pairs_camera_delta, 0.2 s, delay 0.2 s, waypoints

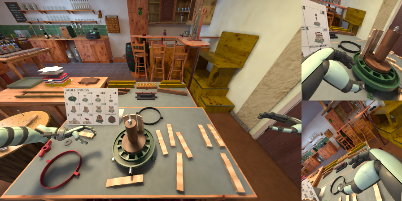R 421 76 363, -93 -8 35, 34 -47 81, 50, tips 13 8 105, 20 71 105, 6 71 105. L -323 200 536, 81 59 1, -39 55 -74, 42, tips 13 -12 104, 20 -67 105, 6 -67 105. Base. Head 0 32. Camera 631, 0 -79 -62

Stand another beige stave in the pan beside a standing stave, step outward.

R: position x=+10 y=+38 z=+81 rotation rx=-16.9 ry=+19.2 rz=-3.1 grip=-1 thumb thumb_x=+0 thumb_y=+0 thumb_z=+0 index index_x=+0 index_y=+0 index_z=+0 middle middle_x=+0 middle_y=-1 middle_z=+0 | L: position x=-1 y=-1 z=+1 rotation rx=+0.1 ry=+0.1 rz=-0.2 grip=+1 thumb thumb_x=+0 thumb_y=+1 thumb_z=+0 index index_x=+0 index_y=+0 index_z=+0 middle middle_x=+0 middle_y=+0 middle_z=+0 | base forward=+1 left=-1 turn_left=+0.1 | head pan=-0.2 tilt=+0.0
